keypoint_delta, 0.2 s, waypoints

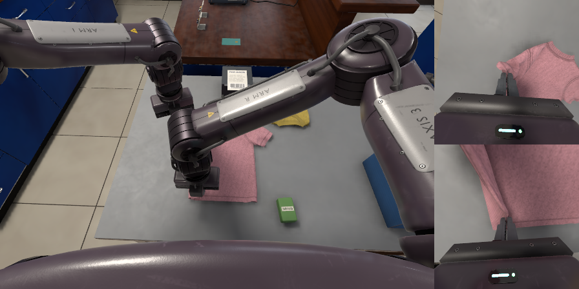R -49 582 209, 0 100 0, 100 0 -5, 3. L -126 522 412, 0 100 0, 94 0 34, 3. Base. Head 0 57. Camera 606, 0 84 54, 100 0 0

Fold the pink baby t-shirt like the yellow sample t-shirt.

R500500500505500500496500500 L481515500496500500506500500 B500500500
